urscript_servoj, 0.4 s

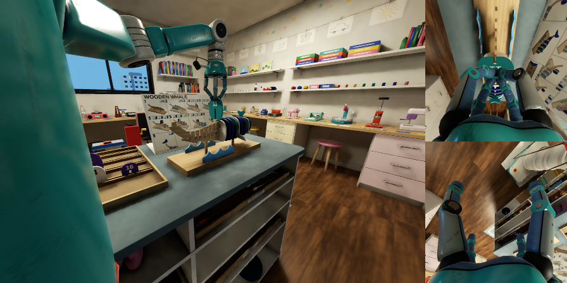R joints 123 68 -89 111 -54 90 156, 372 -196 1179, 0 0 -100, 0 100 0, 126, tips 0 -73 123, 72 0 123, 0 72 123, -72 0 123. L joints 73 75 -49 65 -93 107 145, 509 527 1088, 1 0 -100, -76 66 -1, 5, tips 0 10 123, 12 0 121, 0 -8 122, -8 0 122. Torso joints 451. Base. Head 52 17. Camera 135 73 1089, 59 75 -30, 78 -62 0
servoj([2.1419, 1.1785, -1.5508, 1.9304, -0.9442, 1.5762, 2.7218]) # right
rq_move(0) # right
set_thumb([0.000, -0.073, 0.123]) # right
set_index([0.072, 0.000, 0.123]) # right
set_middle([0.000, 0.072, 0.123]) # right
set_ring([-0.072, 0.000, 0.123]) # right
servoj([1.2751, 1.3015, -0.8526, 1.1274, -1.6146, 1.8635, 2.5367]) # left
rq_move(245) # left
set_thumb([0.000, 0.010, 0.123]) # left
set_index([0.012, 0.000, 0.121]) # left
set_middle([0.000, -0.008, 0.122]) # left
set_ring([-0.008, 0.000, 0.122]) # left
set_torso([0.451])
set_base([0.000, 0.000, 0.0000])
set_head([0.9014, 0.3018])

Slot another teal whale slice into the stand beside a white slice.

servoj([1.2699, 1.3015, -0.8643, 1.1581, -1.6362, 1.8559, 2.5569]) # left
rq_move(255) # left
set_thumb([-0.001, -0.008, 0.111]) # left
set_index([-0.008, 0.002, 0.108]) # left
set_middle([-0.002, 0.013, 0.108]) # left
set_ring([0.014, 0.004, 0.107]) # left
set_base([0.000, 0.000, 0.0001])
